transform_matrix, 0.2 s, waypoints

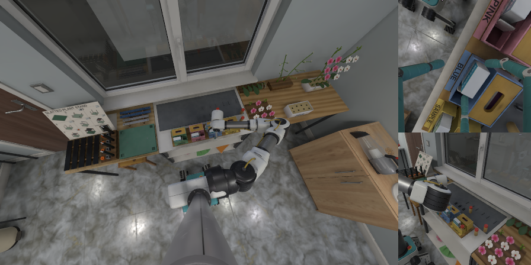R 415 -232 840, -2 0 -100, 100 -2 -2, 87, tips 0 -50 199, 43 25 199, -43 25 200. Base. Camera 36 -22 1929, 35 -8 -93, -22 -97 0
matrix: 0.021 1.000 -0.021 0.415 1.000 -0.021 0.001 -0.232 0.000 -0.021 -1.000 0.840; gripper: 0.087; thumb: 0.000 -0.050 0.199; index: 0.043 0.025 0.199; middle: -0.043 0.025 0.200
base: 0.000 0.000 0.000

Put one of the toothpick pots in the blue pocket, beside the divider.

matrix: 0.021 1.000 -0.021 0.415 1.000 -0.021 0.000 -0.232 0.000 -0.021 -1.000 0.857
